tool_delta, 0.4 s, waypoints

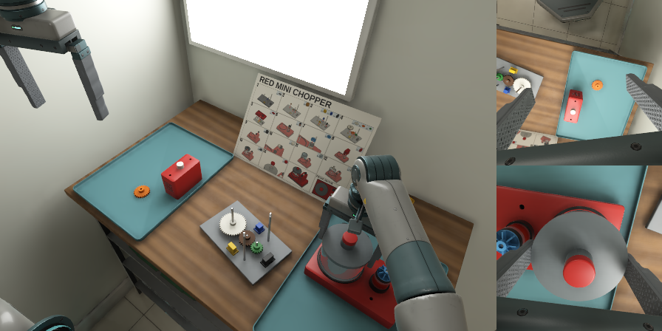R 240 695 413, 1 100 0, -80 1 61, 118. L -332 342 497, 0 100 0, -96 0 27, 128. Camera 803, 0 71 71, 100 0 0

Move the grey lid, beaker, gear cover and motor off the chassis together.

R500500500500500500510 L500500500500500500500
